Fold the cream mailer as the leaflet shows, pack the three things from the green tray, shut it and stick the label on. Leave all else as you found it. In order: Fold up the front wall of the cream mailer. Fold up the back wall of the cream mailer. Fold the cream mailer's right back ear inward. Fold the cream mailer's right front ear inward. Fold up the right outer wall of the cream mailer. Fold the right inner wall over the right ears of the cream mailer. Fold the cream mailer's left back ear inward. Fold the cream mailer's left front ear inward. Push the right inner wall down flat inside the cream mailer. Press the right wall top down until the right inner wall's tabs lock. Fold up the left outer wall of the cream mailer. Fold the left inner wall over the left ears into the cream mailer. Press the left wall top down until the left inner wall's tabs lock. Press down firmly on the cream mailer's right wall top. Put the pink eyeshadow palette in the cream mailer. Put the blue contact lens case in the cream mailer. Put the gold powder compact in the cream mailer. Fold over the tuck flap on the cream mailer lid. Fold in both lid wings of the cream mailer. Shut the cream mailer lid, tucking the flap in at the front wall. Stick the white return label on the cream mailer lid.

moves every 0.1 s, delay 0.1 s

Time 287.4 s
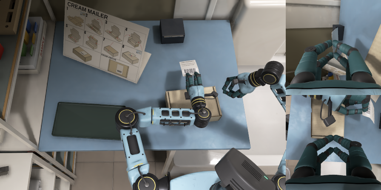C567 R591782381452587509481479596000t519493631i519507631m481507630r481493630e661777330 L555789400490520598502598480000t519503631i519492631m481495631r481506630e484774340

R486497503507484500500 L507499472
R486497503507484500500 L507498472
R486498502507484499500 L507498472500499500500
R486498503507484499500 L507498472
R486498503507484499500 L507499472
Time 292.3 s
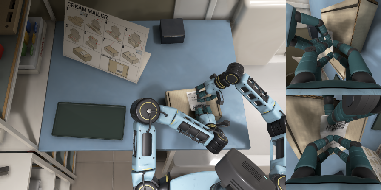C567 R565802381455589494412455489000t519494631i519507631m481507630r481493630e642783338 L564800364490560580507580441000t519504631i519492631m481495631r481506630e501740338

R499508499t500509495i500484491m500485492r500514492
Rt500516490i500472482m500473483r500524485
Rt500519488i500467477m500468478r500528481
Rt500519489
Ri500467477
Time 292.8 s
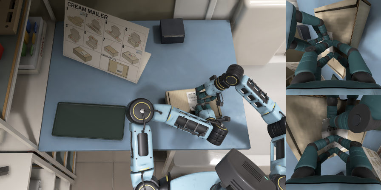C567 R565804381455589495412455489000t519497628i519507630m481507630r481497628e643784337 L564801364491570571508572431000t519504631i519493630m481495631r481506630e497742339

Rr500527482
Rm500468478
Ri500466477
Rt500520489m500467478
L498499499
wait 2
Ri500465476
hold
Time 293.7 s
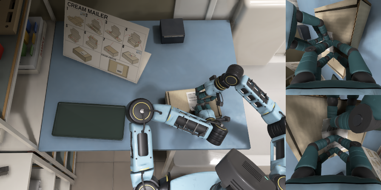C567 R565804381455589495412454489000t519498629i519507631m481507631r481498628e643784337 L564801364491570571508572431000t519504631i519493630m481495631r481506630e497742339

hold
L499499500493500499500t500495497i500508496m500508496r500493497
L498498501485500498500t499500500i500501500m500499500r500499500
R498502500 L499497500480500497500t500502500i500498500m500498500r500502500
R499500500 L499497499480501497500t500504500i500496500m500496500r500504500
R501494500 L499498498480501497500t500510500i500491500m500492500r500510500e490505500
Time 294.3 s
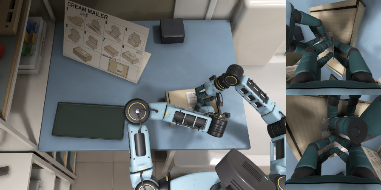C567 R565804381455589495412454489000t519498629i519507631m481507631r481498628e643784337 L564800364492581558510559420000t518506632i519491631m481493631r481508631e494743339

R507488502 L499499498480500497500t500510499i500494500r500511500
R525484505t500518490i500468479m500470481r500525484 L500500498479500498500t500509499i500497500r500510500
R544483509t500519489i500467478m500469479r500527482 L500501498479500498500t500506499r500508500
R555483509t500520488i500465476m500468477r500528480 L500502499478500498500
R558481507 L500503501478500497500t500496499i500506498m500508498r500494499
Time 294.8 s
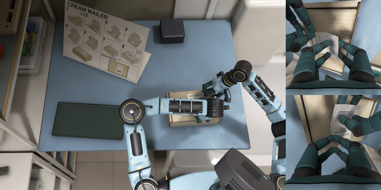C567 R575799384455589495412454489000t519497630i519506631m481507631r481497629e646782337 L564801364496595530511530405017t519519631i519485631m481485631r481520630e490746339

R552480503 L500504502478500497500t500486495i500518492m500519491r500480493
R544479500 L499504502478500497500t500479492i500528485m500529484r500469486
R533482497i500466475 L499505502478500498500t500482492i500525485m500525484r500471485
R524485495t500514492i500474483m500476485r500520487e514488494 L499508501478500498500t500488495i500516491m500518490r500481491
R513491495t500508495i500483490m500485491r500511493 L499512501481500498500t500494498i500510495m500512494r500488495
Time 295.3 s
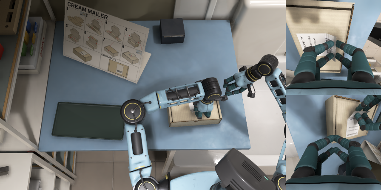C567 R595791385455589495412454489000t519497630i519506631m481507631r481497629e657779332 L564801364501600496512496401000t519510628i519494627m481494628r481510628e491752341

Rt500501499i500493496m500495497r500502499 L499514499485500498500i500509496m500511495r500489496
Rt500499500i500496498m500498499r500499500 L499513499490500499500t500494498i500506498m500507497r500490496
Ri500496498m500498499r500499500 Lt500492497i500503500m500505499r500489495
Ri500496498
Rm500497498 Lt500488495i500503500m500505499r500484493
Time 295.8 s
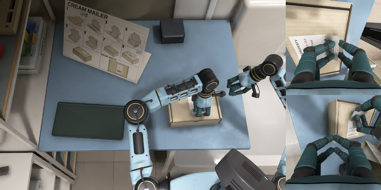C567 R598789384455589495412455489000t519494630i519507631m481508631r481494630e659776331 L564802364503598480512480403005t519518631i519497625m481496625r481518631e494756342

Lt500487495i500505500m500507499r500482493
Rr500502499 Lt500486494i500506499m500508498r500481492
Rt500501499 Lt500485494r500480491
hold
Lt500486494
Rm500497499
R500500501
hold
